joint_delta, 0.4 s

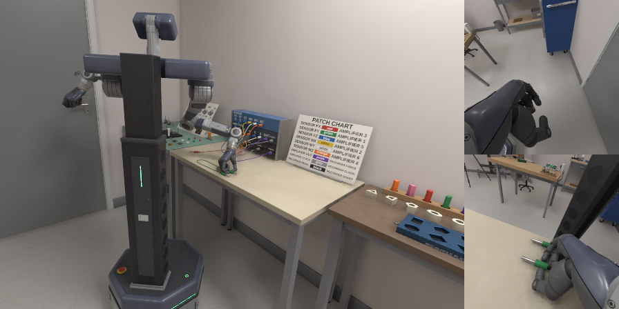R joints -21 50 122 107 -85 -84 138, 69 -383 -5, -29 -29 -91, -70 71 0, 7, tips 18 31 105, 18 63 107, 7 43 74, -10 40 66, -22 40 59. L joints 4 103 97 84 57 55 -100, 352 635 248, 34 28 -90, 85 -49 17, 11, tips 17 -28 107, 17 -66 107, 6 -43 74, -10 -41 66, -22 -39 59. Torso joints 609. Base. Camera -1150 -420 496, 95 3 -30, 5 -100 6

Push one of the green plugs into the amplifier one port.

R500499501497502501500493t502518492i503483491m500500497r500500497l500500497 Lt500500500i500500500m500500501r500500499l500501500 B500500500
